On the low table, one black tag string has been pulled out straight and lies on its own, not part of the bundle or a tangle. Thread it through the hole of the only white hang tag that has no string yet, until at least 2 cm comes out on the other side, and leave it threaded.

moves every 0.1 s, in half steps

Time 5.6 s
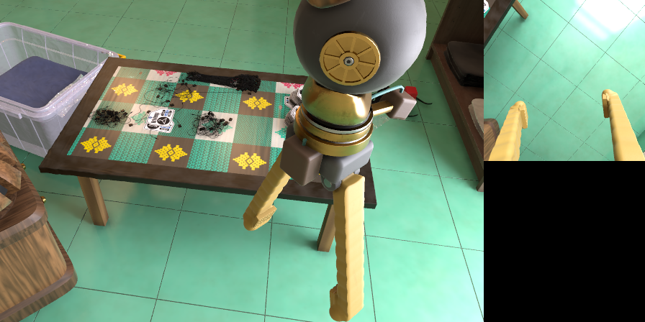C546 R528620317500600500564500423140

R500500500500500500460
R502504513500496500460
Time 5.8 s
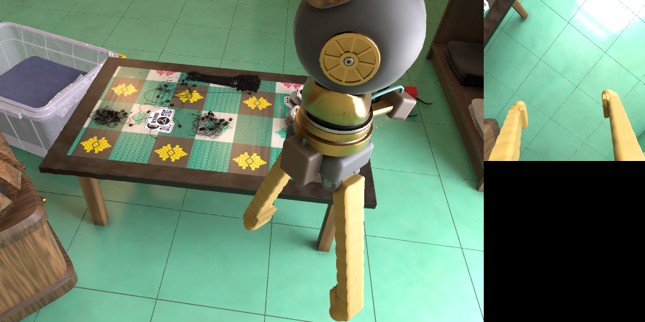C546 R528620317500600500564500424140

R505514535500488500460
R508524558500482500500
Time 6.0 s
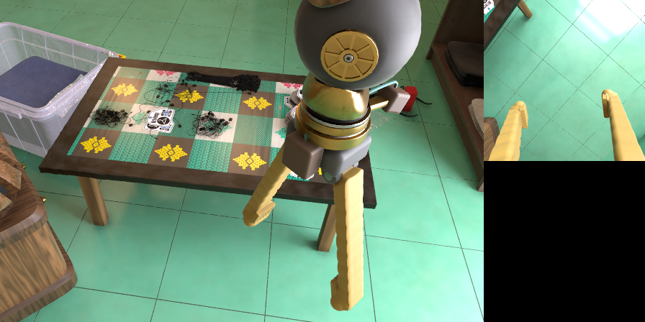C546 R528622322500600500569500427138

R513532574500480500500
R514536585500480500460
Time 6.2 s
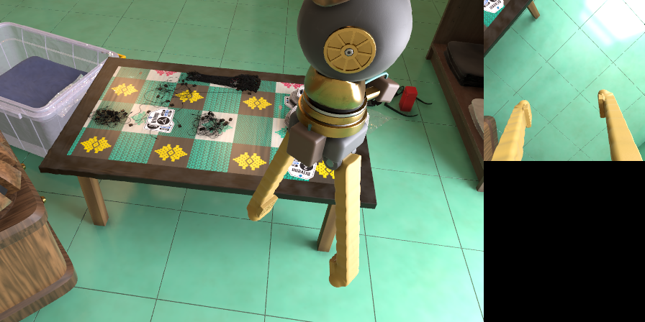C546 R530626331500600499574500433122

R513540593501482498460
R514540596503482499460
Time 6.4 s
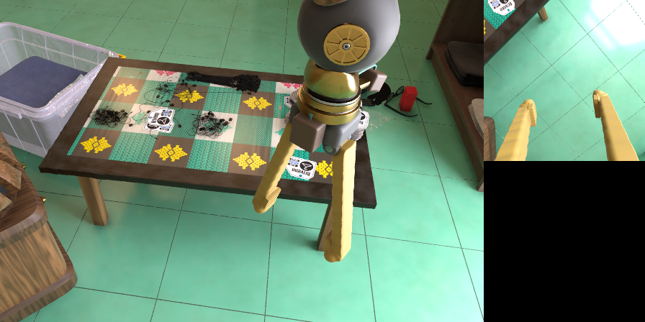C546 R531631341500600499578500438104

R516540598503480499460
R516540598502480501460
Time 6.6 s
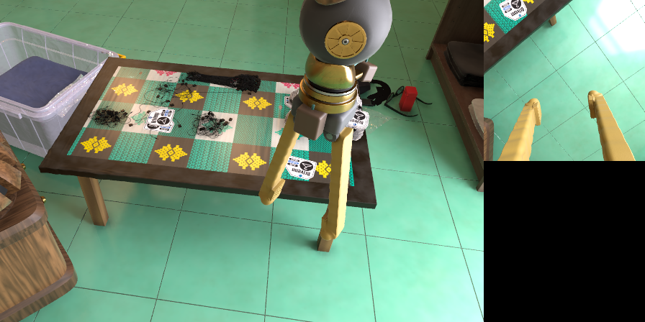C546 R533634349500600500582500443091

R516542598500482500460
R516540596501482498460
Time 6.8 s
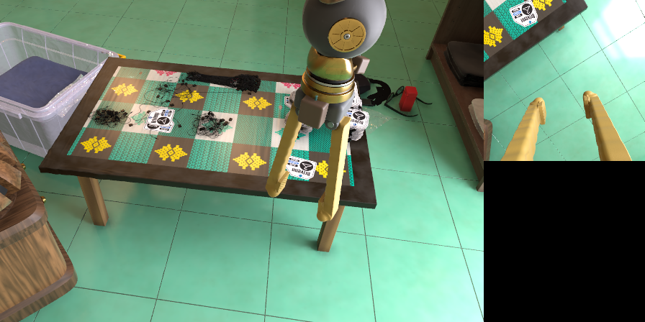C546 R535640362499600499587500450068

R514542596503482499460
R514540596503482499463
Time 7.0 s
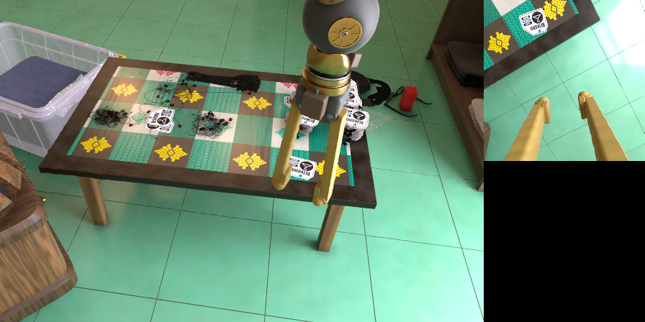C546 R537644373499600499590500456050

R514540597503480499500
R514542597503480499500
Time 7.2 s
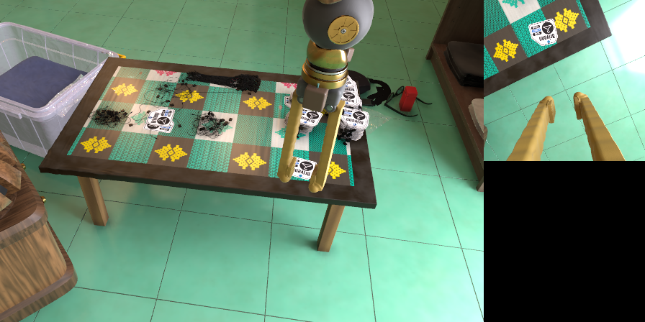C546 R539649383499600499593500463032

R514542596503482499500
R514544596503482499500
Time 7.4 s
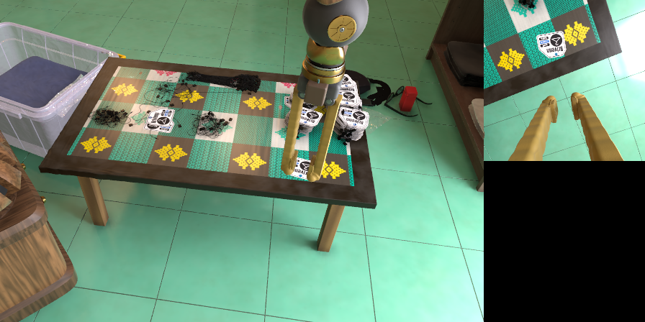C546 R540654394499600499595500470027

R516544596503480499500
R513546593503480499500
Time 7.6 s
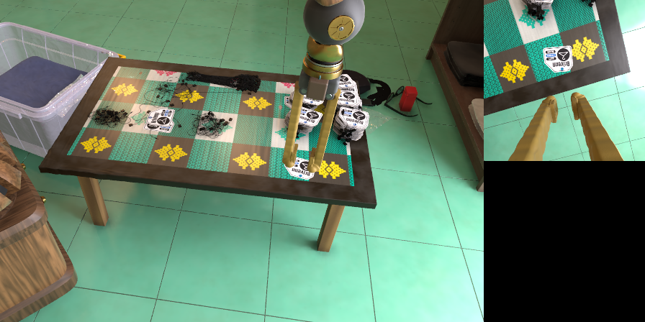C546 R542657402499600499597501475027

R515546587503482499500
R512544578501482498500
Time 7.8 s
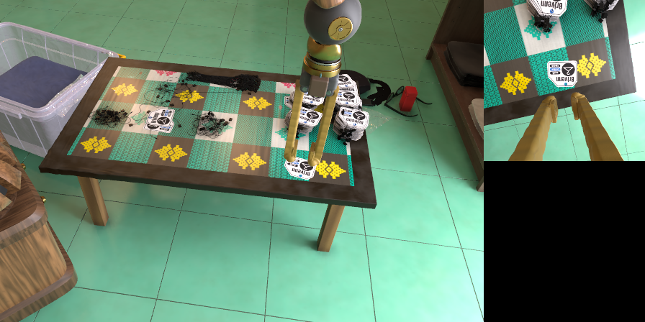C546 R544664413499600499599501484027

R510538565501484498500
R507528547503490499500
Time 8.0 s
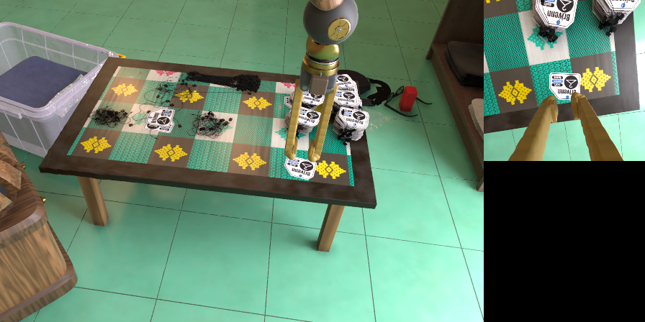C546 R545668420499600499599501489027

R504518533503496499500
R502510518
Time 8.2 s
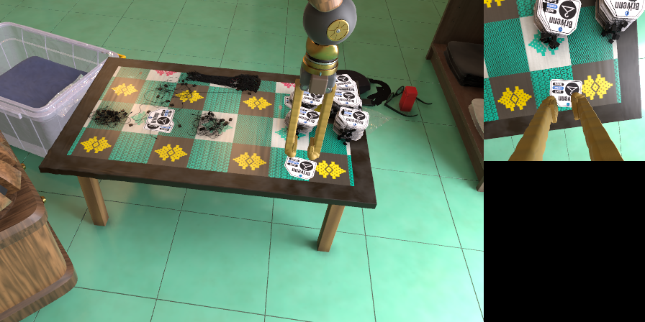C546 R545669422499600499600500490027

R502504507
hold
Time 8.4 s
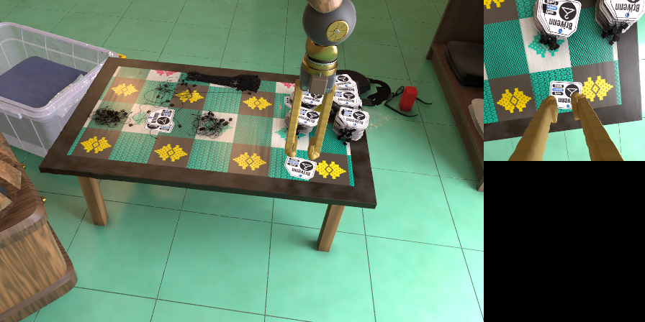C546 R545670423500600499600500490027

hold
R499502502
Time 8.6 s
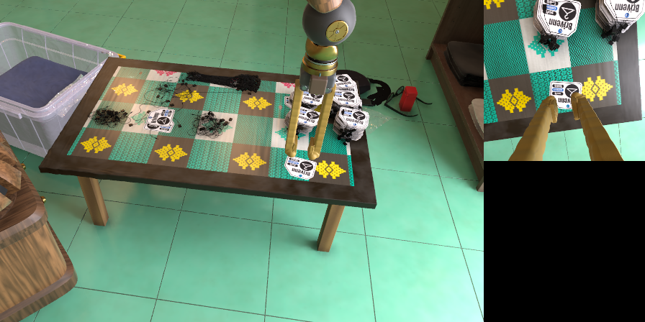C546 R545670423500600500600500490027

R502512507
R503522511
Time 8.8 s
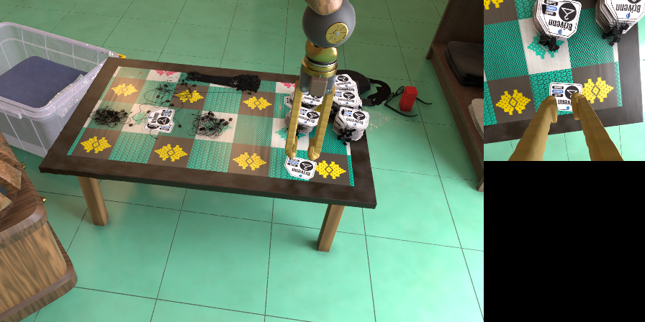C546 R546672424500600500600500490027

R503534516
R504540518
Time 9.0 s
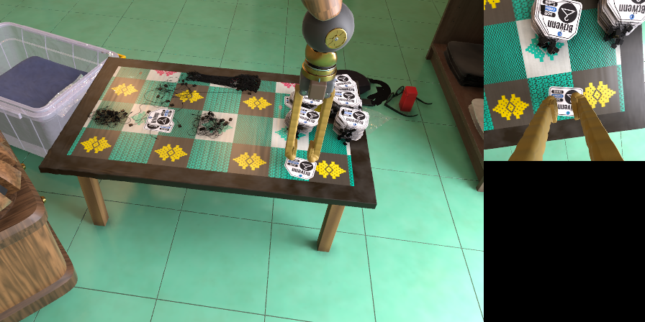C546 R546676426500600500600500490027

R503540516
R503530509
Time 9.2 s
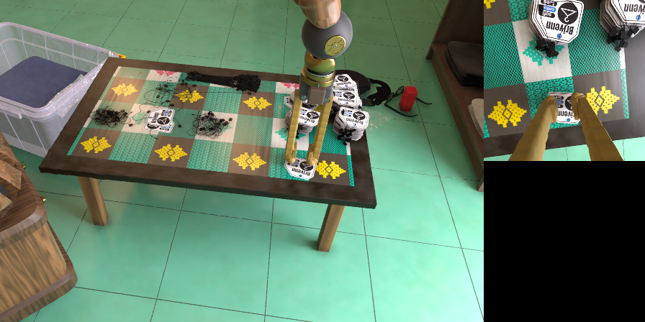C546 R547680428500600500600500490027

R501522503
R500516500
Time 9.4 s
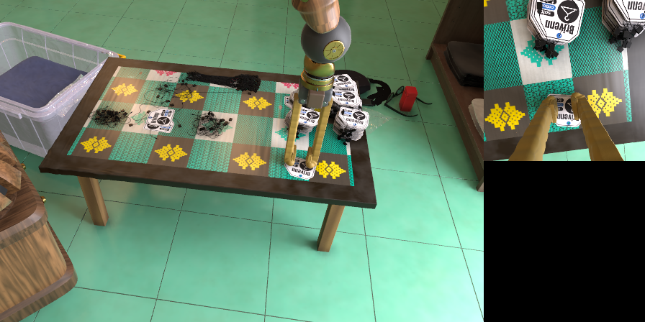C546 R547682428500600500600500490027

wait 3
R500506500
hold
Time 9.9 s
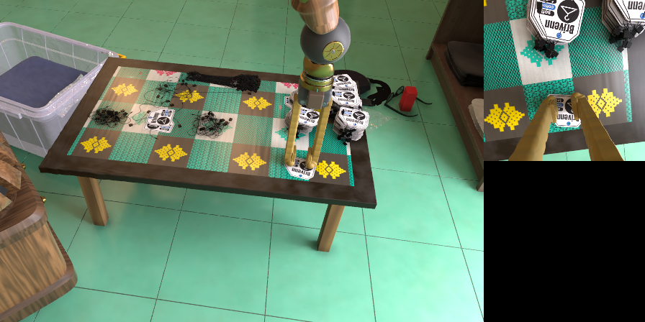C546 R547682428500600500600500490027

R500508500
hold
R499508489
R498508474
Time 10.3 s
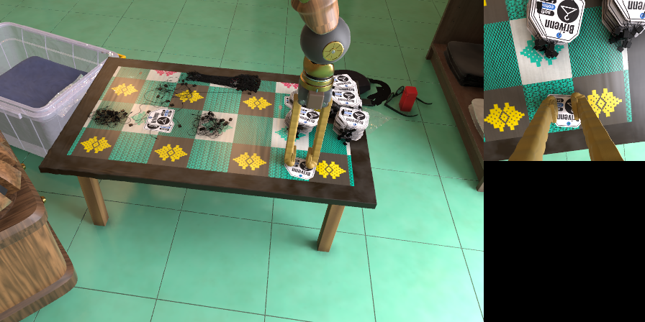C546 R547682428500600500600500490027

R496508461
R495510458
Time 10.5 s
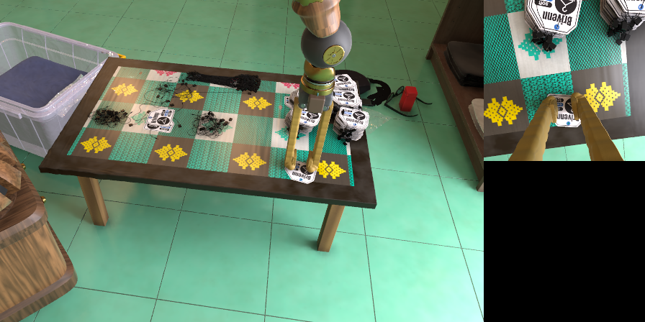C546 R546682423500600500600500490027

R494510460
R493510458
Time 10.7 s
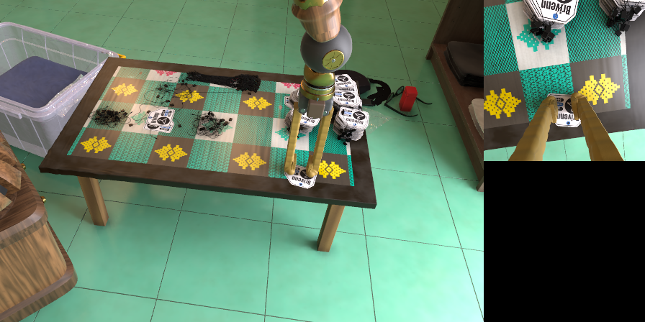C546 R546682420500600500600500490027

R493508458
R494508460
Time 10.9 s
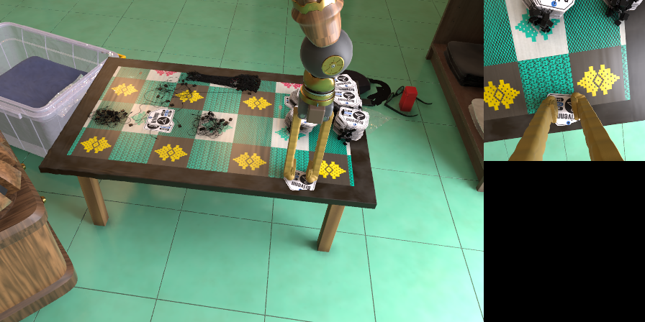C546 R546682416500600500600500490027

R496508461
R495508458
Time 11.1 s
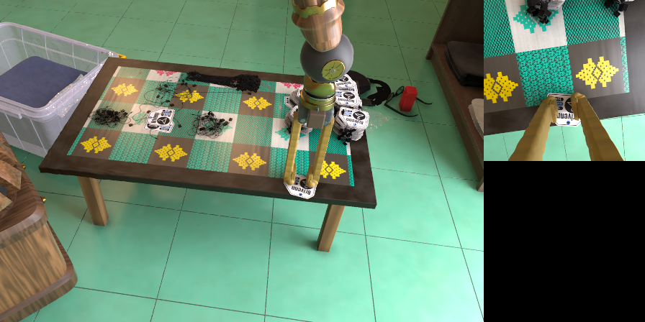C546 R545682412500600500600500490027

R494508466
hold
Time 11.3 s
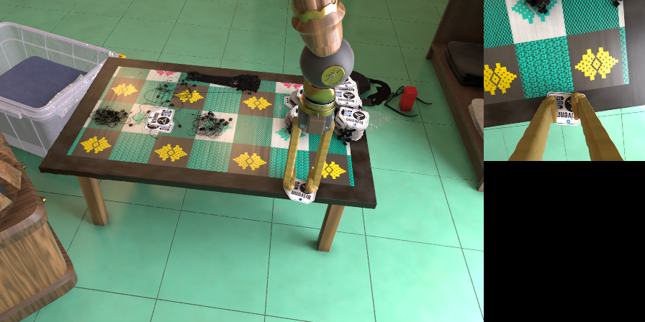C546 R545682408500600500600500490027

hold
hold
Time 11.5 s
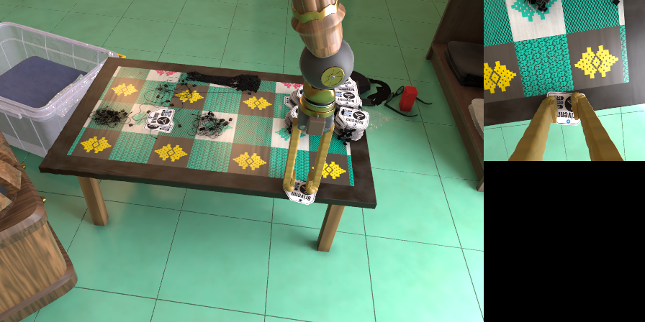C546 R545682407500600500600500490027

R497490501
R497478503
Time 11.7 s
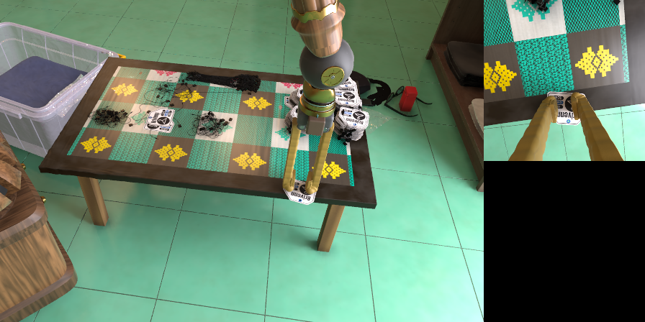C546 R544682407500600500600500490027

R493460515
R482446528
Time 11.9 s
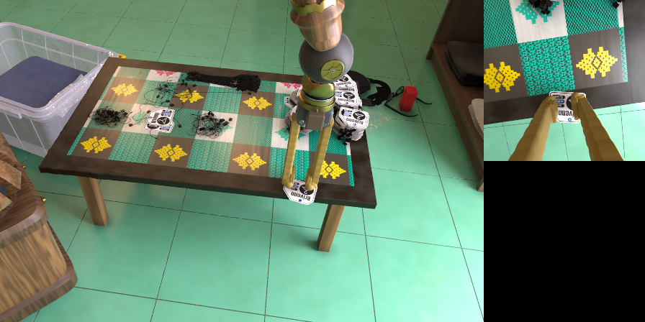C546 R544678408500600500600500490027

R470440547500498500500
R458444564
